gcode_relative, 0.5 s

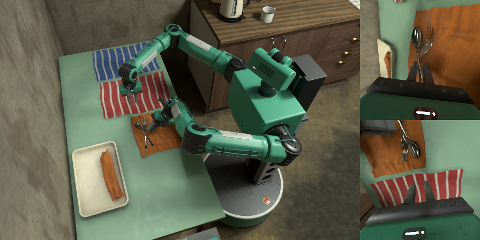R 618 -333 909, 0 3 -100, 100 -2 0, 23. L 564 -175 838, 70 0 -72, -72 -1 -70, 15. Base. Camera 721 729 2139, -20 -56 -80, -95 31 2

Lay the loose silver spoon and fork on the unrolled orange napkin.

T2 G91 G1 X-4.6 Y5.7 Z21.7 A-0.9 B7.4 C-1.4 S18.4
